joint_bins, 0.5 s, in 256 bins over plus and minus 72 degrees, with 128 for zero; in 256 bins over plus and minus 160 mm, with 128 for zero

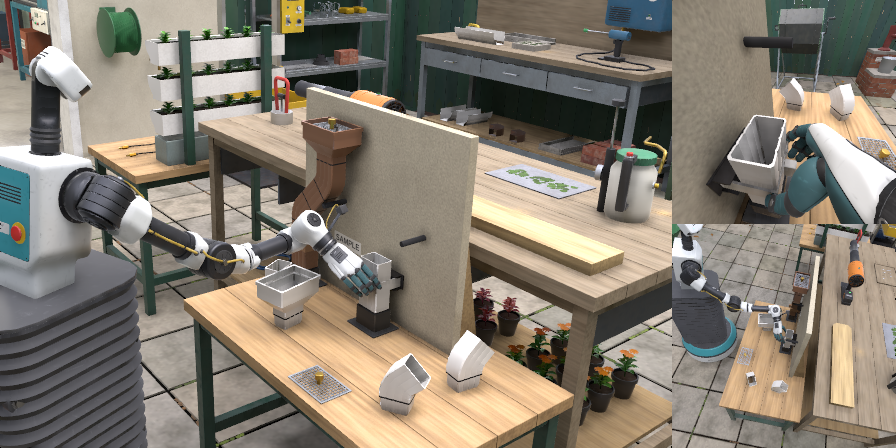R joints 54 11 44 -41 -74 127, 664 -487 147, 52 -26 -81, -44 -90 1, 68, tips 14 6 124, 23 98 124, 3 81 124, -12 82 122, -28 84 109. Torso joints 226. Base. Camera -980 -1424 1059, 79 50 -37, 54 -84 2

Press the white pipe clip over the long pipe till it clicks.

124 128 135 129 125 126 149 127 121 129 128 131 128 128 130 129 128 128 128 128 128 128 128 128 128 128
